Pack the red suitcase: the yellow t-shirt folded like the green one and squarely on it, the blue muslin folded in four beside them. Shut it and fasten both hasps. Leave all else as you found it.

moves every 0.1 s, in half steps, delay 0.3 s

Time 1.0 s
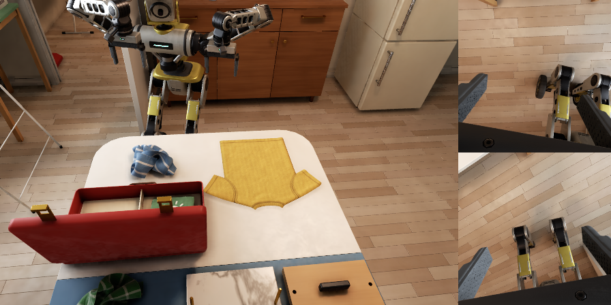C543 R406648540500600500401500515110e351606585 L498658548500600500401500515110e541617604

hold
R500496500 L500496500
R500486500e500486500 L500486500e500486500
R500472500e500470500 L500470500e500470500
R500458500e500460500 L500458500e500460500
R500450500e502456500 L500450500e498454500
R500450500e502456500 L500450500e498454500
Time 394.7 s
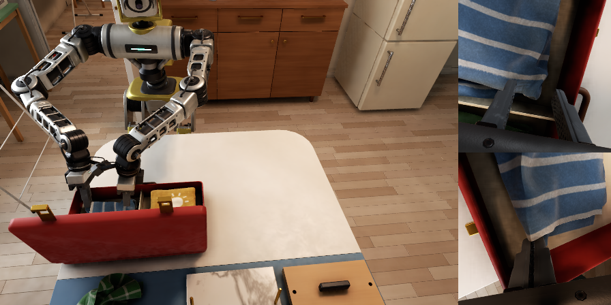C543 R397700402507592461511461409002e341639472 L428693405481598498488500599044e478630466

L502548492
L502542496
L500526500
hold
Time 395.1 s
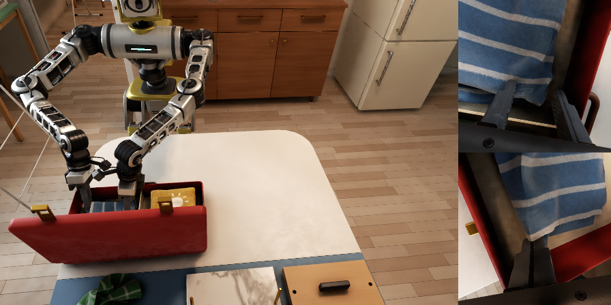C543 R397700402507592461511461409002e341639472 L429700404481598498489500599044e475634466

hold
hold
hold
L498504500
L498506500
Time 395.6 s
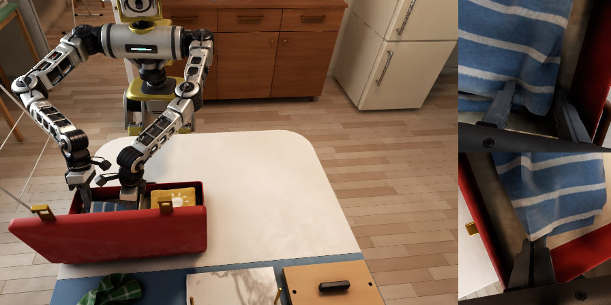C543 R397700402507592461511461409002e341639472 L429703404481598497489500599044e474636467

L498508500
L498508500
L498510500
R500502498
L500508502
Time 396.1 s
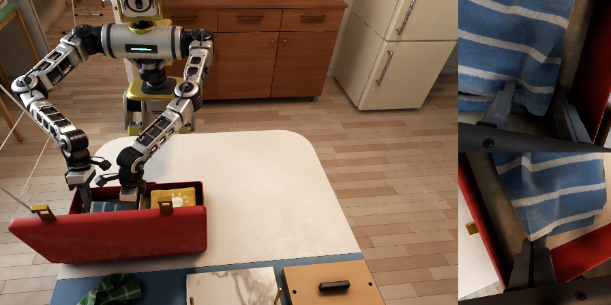C543 R397700402507592461511460409002e341639472 L429704404481598497489501599044e473636467

hold
hold
hold
hold
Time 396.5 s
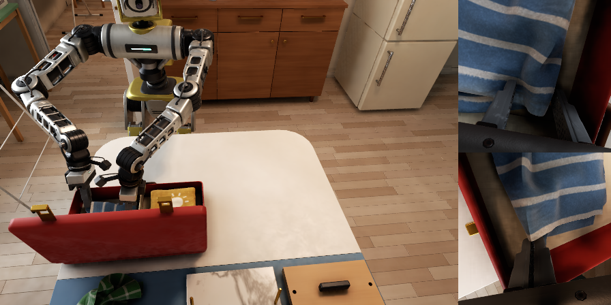C543 R397700402507592461511460409002e341639472 L428704403481598497489501599044e473636467

L500508502502500502495
hold
L498508502502500500497
hold
L500510504502500500496
hold
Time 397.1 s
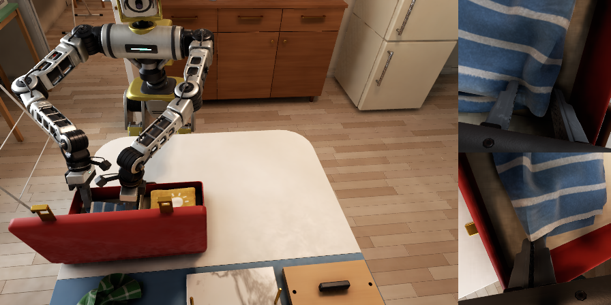C543 R397700401507592461511460409002e341639472 L429704403481598497489501599037e473636467

L500508506
hold
L500510504502500500495
hold
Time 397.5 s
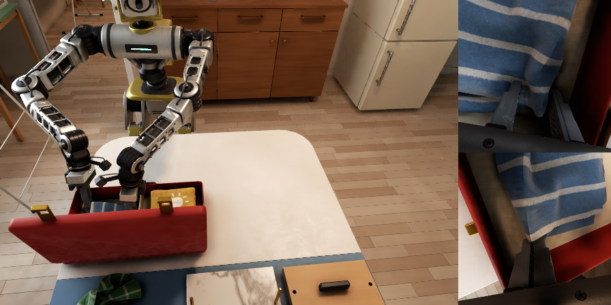C543 R397700402507592461511460409002e341639472 L428704403481598496488501599033e473636467

L500508504502500500497
hold
L500508504504500500496
hold
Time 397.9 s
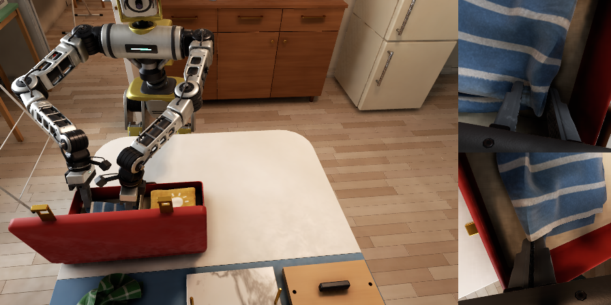C543 R397700402507592461511460409002e341639472 L428704403481598496488502599026e474636467

hold
L500510506
L500510506502500500495
hold
